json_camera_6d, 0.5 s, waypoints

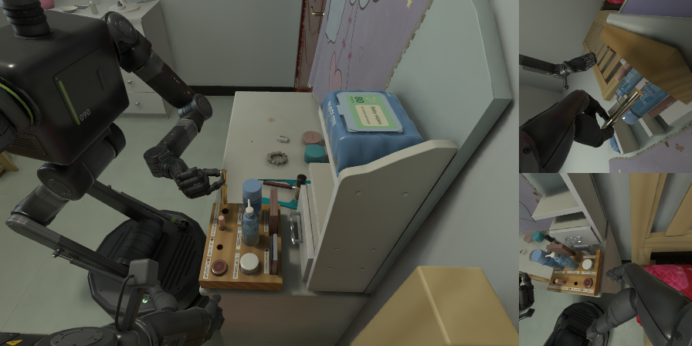R -128 203 469, -27 -8 96, 86 42 28, 96, tips 15 -12 123, 21 106 124, 4 106 125, -13 107 122, -28 104 102. L -95 12 667, 95 -20 -24, 3 -71 70, 4, tips 15 -34 124, 16 -61 125, 7 -44 66, -10 -42 58, -22 -41 53. Base. Camera 639, 0 -71 -71
{"right": {"position": [-0.128, 0.203, 0.469], "rotation": [0.427, -0.904, 0.039, 0.864, 0.420, 0.276], "gripper": 0.096, "thumb": [0.015, -0.012, 0.123], "index": [0.021, 0.106, 0.124], "middle": [0.004, 0.106, 0.125], "ring": [-0.013, 0.107, 0.122], "little": [-0.028, 0.104, 0.102]}, "left": {"position": [-0.095, 0.012, 0.667], "rotation": [0.317, 0.674, 0.667, 0.028, -0.710, 0.704], "gripper": 0.004, "thumb": [0.015, -0.034, 0.124], "index": [0.016, -0.061, 0.125], "middle": [0.007, -0.044, 0.066], "ring": [-0.010, -0.042, 0.058], "little": [-0.022, -0.041, 0.053]}, "base": [0.000, 0.000, 0.000]}

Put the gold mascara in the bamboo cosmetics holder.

{"right": {"position": [-0.127, 0.203, 0.469], "rotation": [0.427, -0.904, 0.038, 0.864, 0.420, 0.277], "gripper": 0.096, "thumb": [0.015, -0.012, 0.123], "index": [0.021, 0.106, 0.124], "middle": [0.004, 0.106, 0.125], "ring": [-0.013, 0.107, 0.122], "little": [-0.028, 0.104, 0.102]}, "left": {"position": [-0.101, 0.028, 0.670], "rotation": [0.387, 0.658, 0.646, 0.029, -0.709, 0.705], "gripper": 0.000, "thumb": [0.016, -0.041, 0.123], "index": [0.016, -0.055, 0.124], "middle": [0.006, -0.044, 0.065], "ring": [-0.010, -0.041, 0.058], "little": [-0.022, -0.041, 0.052]}, "base": [0.000, 0.000, 0.000]}
